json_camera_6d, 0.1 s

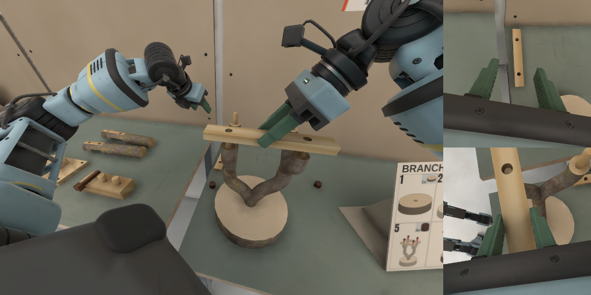R 86 -26 290, -58 57 58, 21 -58 79, 35. L -74 -144 539, 32 24 92, 88 28 -38, 50. Base. Head 41 36. Camera 514, 0 -81 -59
{"right": {"position": [0.086, -0.026, 0.290], "rotation": [-0.788, -0.576, -0.217, 0.208, -0.581, 0.787], "gripper": 0.035}, "left": {"position": [-0.074, -0.144, 0.539], "rotation": [0.352, -0.928, 0.122, 0.880, 0.284, -0.380], "gripper": 0.050}, "base": [0.000, 0.000, 0.000], "head": [0.716, 0.629]}

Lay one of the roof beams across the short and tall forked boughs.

{"right": {"position": [0.085, -0.022, 0.293], "rotation": [-0.788, -0.576, -0.217, 0.208, -0.582, 0.787], "gripper": 0.000}, "left": {"position": [-0.074, -0.144, 0.539], "rotation": [0.352, -0.928, 0.122, 0.880, 0.284, -0.380], "gripper": 0.050}, "base": [0.000, 0.000, 0.000], "head": [0.715, 0.629]}
